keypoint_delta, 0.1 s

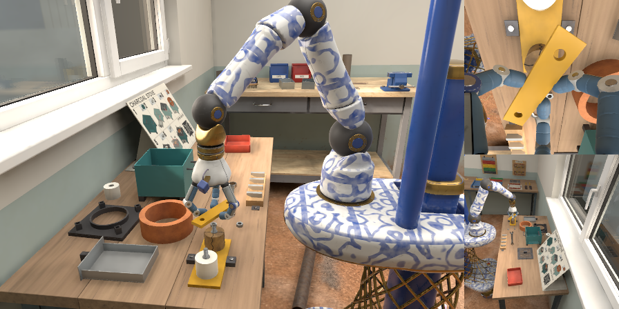R -56 430 727, -1 100 -2, -79 0 61, 31, tips 0 -28 133, 17 13 131, -17 13 130. Base. Camera 523, -1 36 93, 100 2 0

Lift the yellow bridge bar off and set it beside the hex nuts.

R514501550475499497524500501t500509496i497494498m503495497 B500500500
